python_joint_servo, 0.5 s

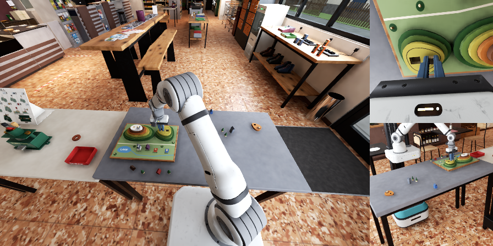R joints -38 46 90 0 44 -144, 532 367 76, 1 0 -100, -2 100 0, 10. Torso joints 556. Base. Camera 2 157 746, 67 6 -74, 9 -100 0
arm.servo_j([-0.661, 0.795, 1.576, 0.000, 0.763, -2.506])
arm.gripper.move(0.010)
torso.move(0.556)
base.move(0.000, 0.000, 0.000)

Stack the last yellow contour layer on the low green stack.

arm.servo_j([-0.661, 0.812, 1.574, 0.000, 0.749, -2.506])
arm.gripper.move(0.000)
